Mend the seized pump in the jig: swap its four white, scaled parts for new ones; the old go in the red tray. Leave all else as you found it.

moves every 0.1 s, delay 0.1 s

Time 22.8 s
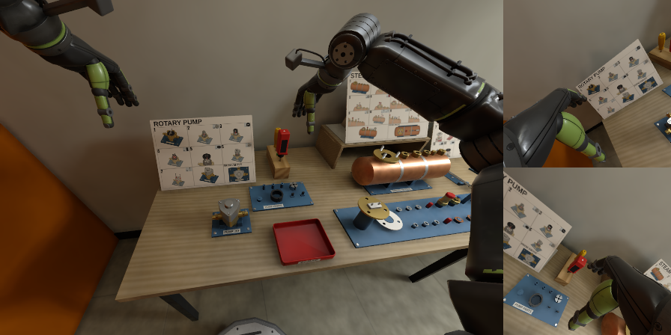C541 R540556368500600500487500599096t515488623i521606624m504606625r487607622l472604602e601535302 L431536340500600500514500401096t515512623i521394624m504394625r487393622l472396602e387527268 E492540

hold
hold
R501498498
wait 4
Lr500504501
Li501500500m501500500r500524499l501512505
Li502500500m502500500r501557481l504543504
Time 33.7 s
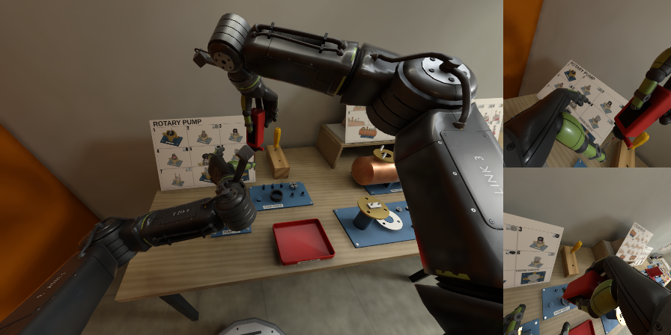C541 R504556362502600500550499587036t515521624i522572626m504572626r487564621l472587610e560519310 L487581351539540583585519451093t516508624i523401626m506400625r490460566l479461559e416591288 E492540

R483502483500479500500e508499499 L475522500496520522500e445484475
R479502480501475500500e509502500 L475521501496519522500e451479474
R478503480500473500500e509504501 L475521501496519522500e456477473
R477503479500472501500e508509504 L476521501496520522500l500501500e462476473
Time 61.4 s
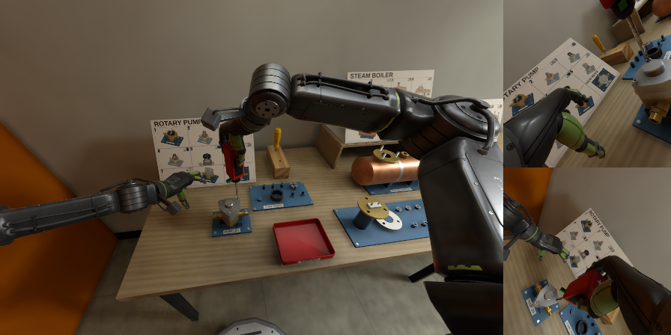C541 R490570341498600503438497579036t516522624i522572626m504572626r487564621l472587610e581534313 L449619352514594532460535415092t515507624i524399625m507399625r490460566l478461559e380556267 E492540

hold
hold
hold
hold
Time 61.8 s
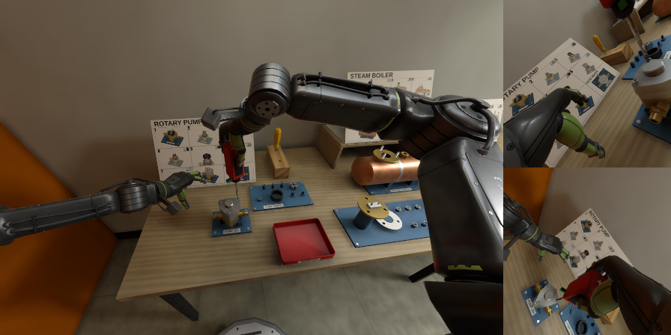C541 R490569341498600503438497579036t516522624i522572626m504572626r487564621l472587610e581534313 L449619352514594532460535415092t515507624i524399625m507399625r490460566l478461559e380556267 E492540

hold
hold
R502510499
R502501499498501499500
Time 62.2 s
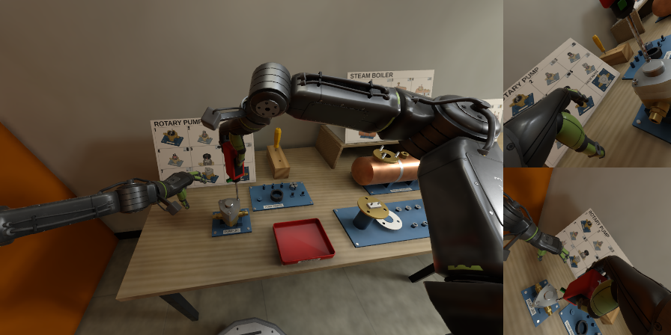C541 R490569341499600502439498579036t516522624i522572626m504572626r487564621l472587610e581534313 L449619352514594532460535415092t515507624i524399625m507399625r490460566l478461559e380556267 E492540

R503490500499503499500
R507484507500512500500
R511482514501523500500e493483497
R513486516501529500500e489482497
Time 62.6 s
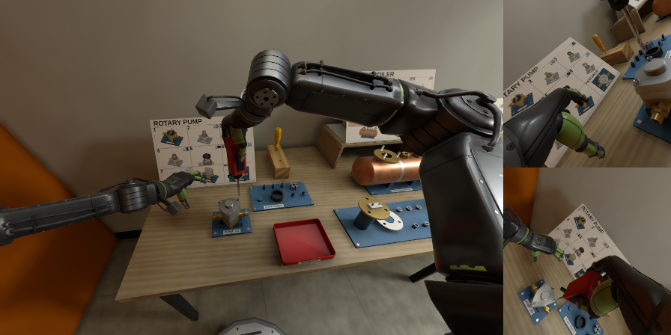C541 R493565344500600501454499589036t516522624i522572626m504573626r487564621l472587610e579530311 L450619352514594531460534415092t515507624i524399625m507399625r490460566l478461559e380556266 E492540

R513489517500530500500e487485498
R514490519500531500500e484487499
R513489520501531500500
R513490519500530500500
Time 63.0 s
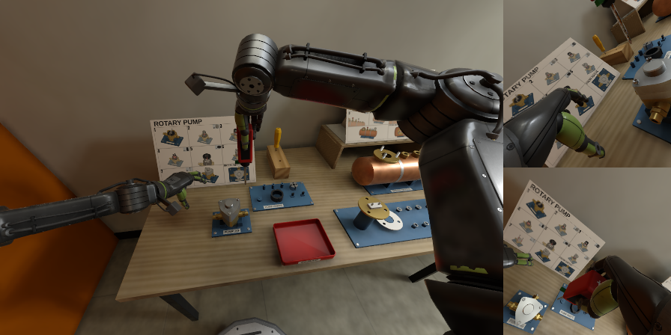C541 R498561353500600501500499600036t516522624i522572626m504573626r487564621l472587610e573524310 L450619352514594532460535415092t515507624i524399625m507399625r490460566l478461559e380556266 E492540

R514490518500530500500
R514490517500529499500
R512491516500526499500
R509493511501520500500e483494499
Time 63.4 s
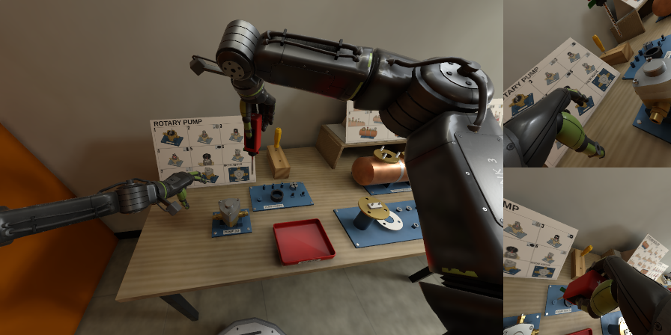C541 R504557361501600500543499590036t516522624i522572626m504573626r487564621l472587610e564521311 L450619352514594532460535415092t515507624i524399625m507399625r490460566l478461559e380556266 E492540

R506495506501513500500e489492497
R504496502e493495498
R502497500500501500500e497498499
R501498499500500500500
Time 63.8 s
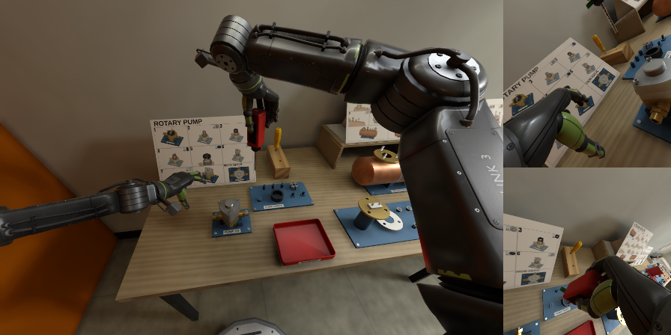C541 R505556363501600501553499585036t516522624i522572626m504573626r487564621l472587610e561519310 L450619351514594532460535415092t515507624i524399625m507399625r490460566l478461559e380556266 E492540

R501498499
L502498499t500495500i500505500m500504500
L505495499499497497500
L509490499499494492500t500496500i500504500m500505500
L515483498499490486500t500496500i500504500m500505500
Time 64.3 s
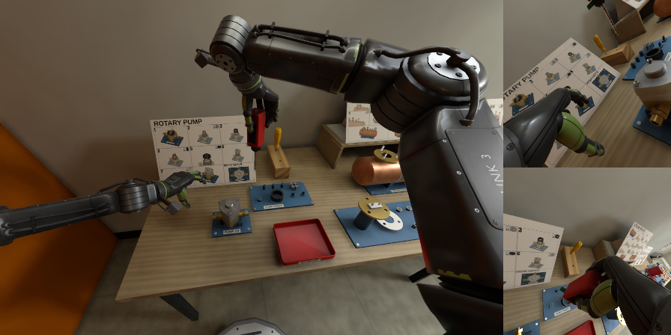C541 R505557363501600501553499585036t516522624i522572626m504573626r487564621l472587610e561519310 L451618351517594531464535414084t515502625i524404626m507403625r490460566l478461559e380557266 E492540

L520477498499485481500t500498500i500501500m500501500
L524474498499483478500t500493501i500503500m500502500r500499499l501500499
L525472498499482476500t500498500i500501500r500499500l501500500
L526472498499482476500t500493500i500503500m500505499r500500499l500500499
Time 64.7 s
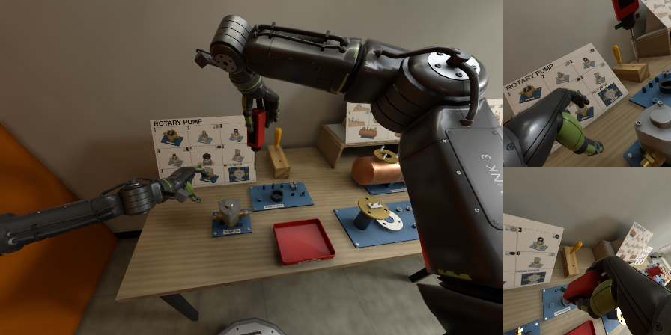C541 R505556363501600501553499585036t516522624i522572626m504573626r487564621l472587610e561519310 L461608351537586536496540408075t515497625i524407626m507406625r490460565l479461559e381566266 E492540

L526473498499482476500t499500500i500501500m500501500r500500501l500500501e512516513
L527473498498482476500t500503500i500499500
L527473497498482476500i500499500
L527474497499482476500
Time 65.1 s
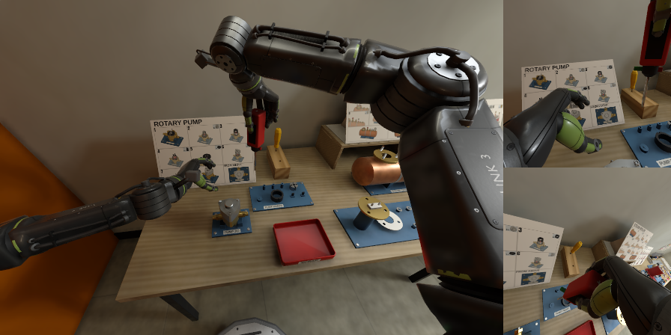C541 R505557363501600501553499585036t516522624i522572626m504573626r487564621l472587610e561519310 L473595351555570547535531412074t515497625i524408626m507408625r490460566l479461560e388573273 E492540

L527474497499482476500
L528473497499482476500e535514528
L528473498498482476500e540512529
L529474499498482476500e546512528
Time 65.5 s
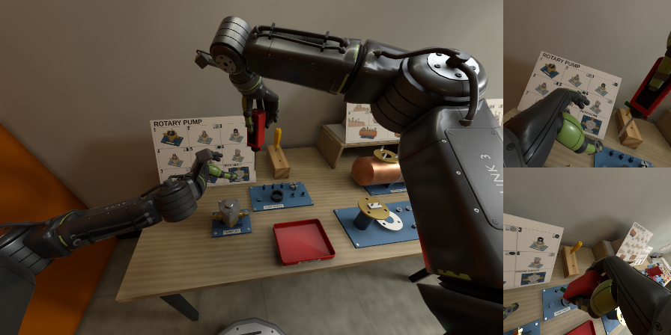C541 R505557363501600501553499585036t516522624i522572626m504573626r487564621l472587610e561519310 L486581351562546564569506428076t515498625i524408626m507408625r490460566l479461560e403580285 E492540

L529476500499483477500e550511525
L527481507499487483500e547509520
L524487515499492490500e542512513
L521493520500496495500
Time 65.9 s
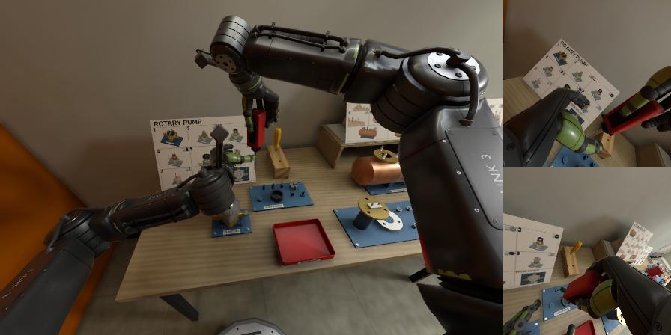C541 R505557363501600501553499585036t516522624i522572626m504573626r487564621l472587610e560519310 L497573354559532574581486442076t515498625i524408626m507408625r490460566l479461560e423585294 E492540

L517498521
L511498516
L507499509t500498500i500504500m500505500
L503499504
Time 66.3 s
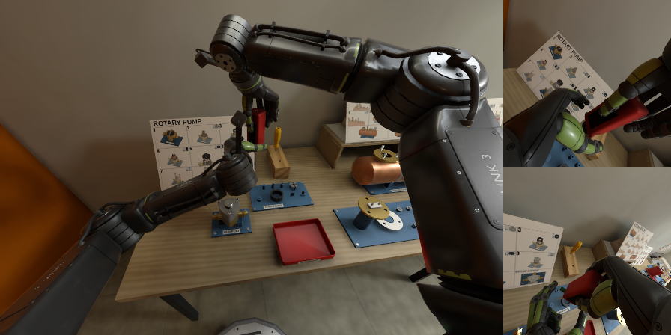C541 R505556363501600501553499585036t516522624i522572626m504573626r487564621l472587610e560519309 L503572362558530576581484444075t515498625i524408626m507408625r490460566l479461560e430585296 E492540

Lt500497500i500504500m500505500
Li500504500m500505500
Lt500498500i500504500m500505500
Lt500497500i500504500m500505500
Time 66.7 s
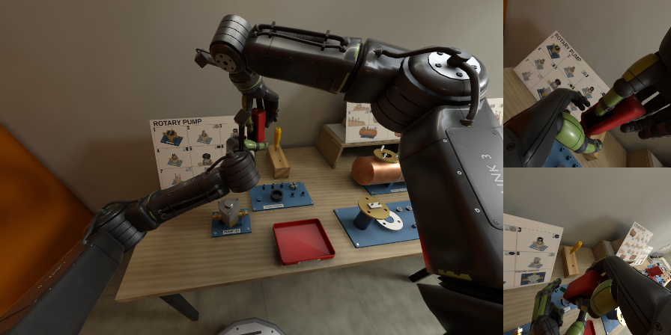C541 R505556363501600501553499585036t516522624i522572626m504573626r487564621l472587610e560519310 L504572363558530576581484444066t515496625i524414626m506415625r490460566l479461560e430585296 E492540

Li500504500m500505500
Lt500497500i500504500m500505500
Lt500497500i500505500m500505500
Li500505500m500505500
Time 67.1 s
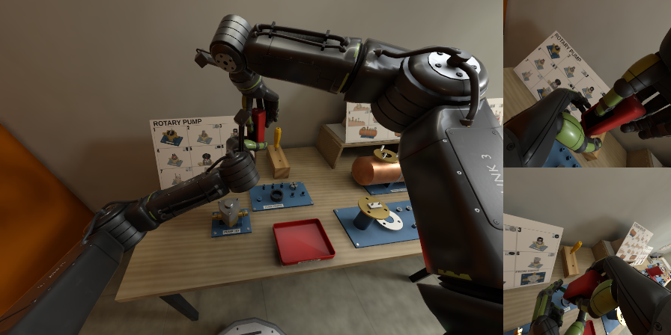C541 R505556363501600501553499585036t516522624i522572626m504573626r487564621l472587610e560519310 L504572363558530576581484444057t515492625i524420626m506421626r490460566l479461560e430585296 E492540

Lt500497500i500505500m500500499
Lt500497500i500505500m500499500
Lt500496500i500505500m500499500
Lt500496500i500506500
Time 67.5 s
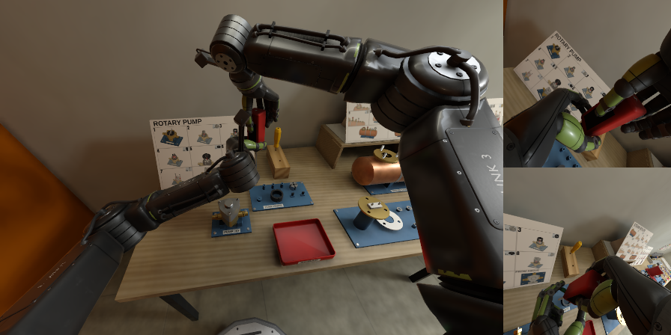C541 R505556363501600501553499585036t516522624i522572626m504573626r487564621l472587610e560519310 L504572363558530576581484444051t515489625i524425626m506421625r490460566l479461560e430585296 E492540

Lt500496500i500506500
Lt500501500i500506500
Li500506500
Li500506500
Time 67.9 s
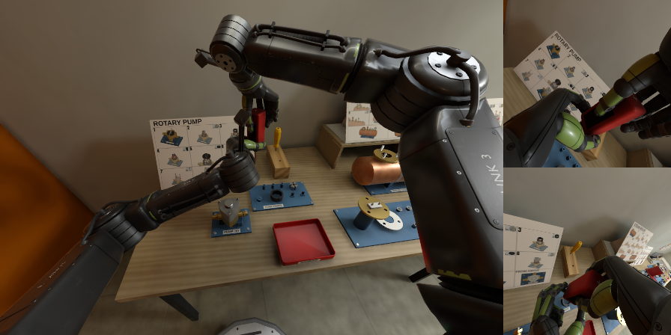C541 R505556363501600501553499585036t516522624i522572626m504573626r487564621l472587610e560519310 L504572363558530576581484444047t515488625i524433626m506421626r490460566l479461560e430585296 E492540

Li500504500
Lt500493499i499503499m500503499r500500499l500500499
Lt500487499i499505498m500505499r500500497l500500497
Lt501483498i499507497m500507498
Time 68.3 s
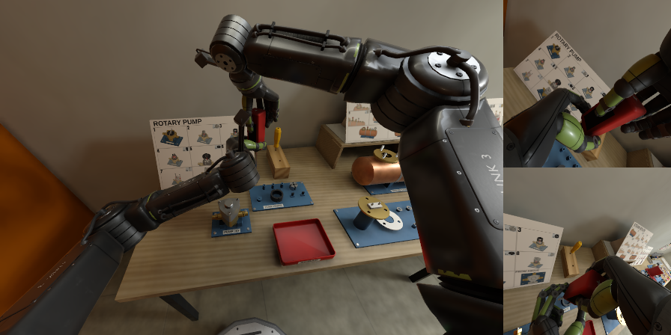C541 R505556363501600501553499585036t516522624i522572626m504573626r487564621l472587610e560519310 L504572363558530576581484444044t515487625i524435626m507422625r490460565l479461559e430585296 E492540

Lt501485498r500500497l501500497
Lt501484498i499509498m499508499r500500497l501499498
Li499510498l501499498
Lt501486498r499500497l500500498
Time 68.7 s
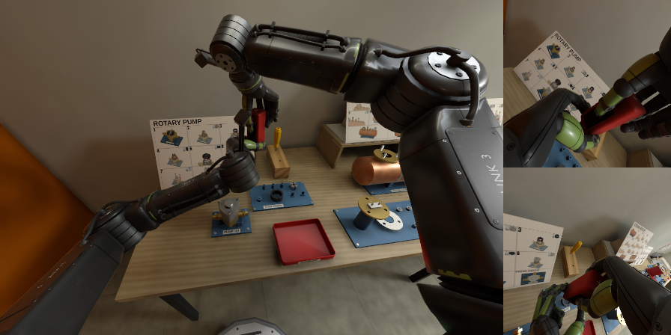C541 R505556363501600501553499585036t517522624i522572626m504572626r487564621l472587610e560519310 L504572363558530576581484444039t514485624i524434626m506429624r491460561l479460555e430585296 E492540

Lt502487498i498512496l500500498
Lr500499497l500500498
hold
L499499498t502486498i498511497r500499498l500499498
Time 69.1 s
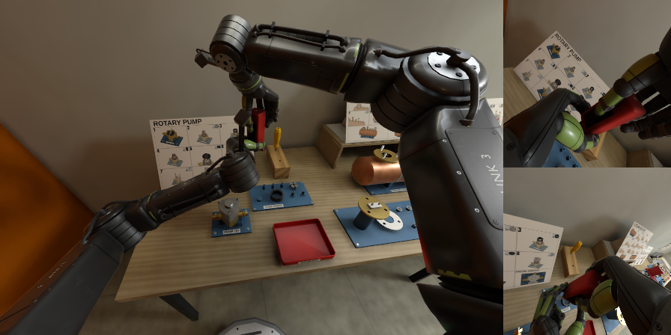C541 R505556363501600501553499585036t517522624i522572626m504572626r487564621l472587610e560519310 L504572363558530576581484444038t514485624i524434625m506429624r490459558l479460553e430585296 E492540

L498498498
hold
Lr500499499l500499499
hold
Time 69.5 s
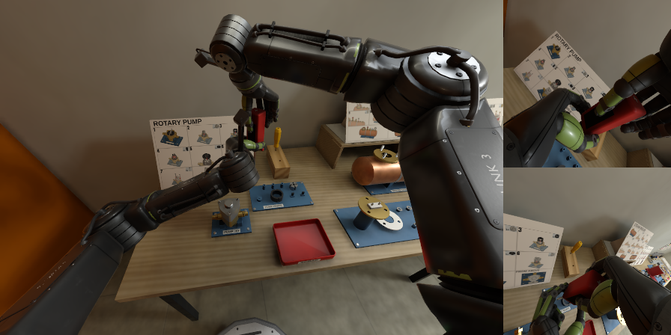C541 R505556363500600501553499585036t517522624i522572626m504572626r487564621l472587610e560519310 L504571363558530576581484444039t514485624i524434626m506429624r490458556l478458551e430585296 E492540

hold
Lt501493500i499506499m500501500
Lt501500500i500500501m500501500r500501500
Lt500502500i500498500m500498500
Lt500504500i500496500m500495500
Lt500508500i500485499m500490500r500501502l500501501
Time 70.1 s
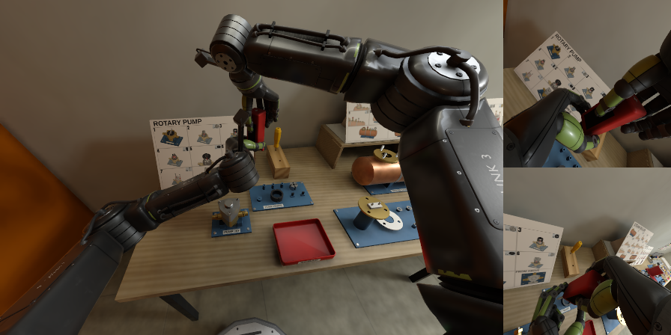C541 R505556363501600501553499585036t517522624i522572626m504572626r487564621l472587610e560519310 L503571363558530576581484444044t514488624i524432626m506427625r490459556l478458551e430585296 E492540

Rt502538486 Lt501506499i500485499m500491500r500501506l501503503
Lt501501500m500494501l500501504
Lt501496500i500497500l500501503
L498499496t500508500i500488500m501487500r500500502
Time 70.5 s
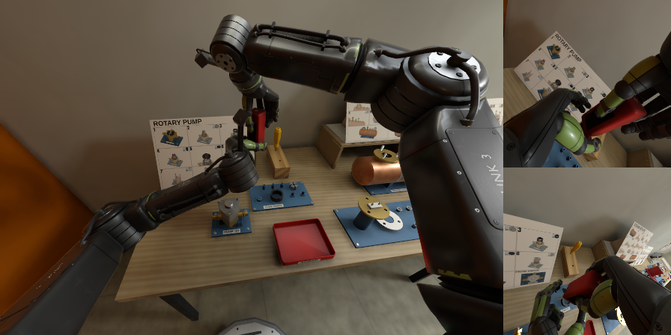C541 R505556363501600501553499585036t516522624i522572626m504573626r487564621l472587610e560519310 L503571363558530576581484444059t515492624i524417625m506418625r490460562l478460555e429585296 E492540

L495499491t500515500i499485500m501482500r500500502l500500503
L489499483i499487500
L483499475i500493500r500500502l500500503e482503493
L476501473499504504500i500497500r500500502e470499490
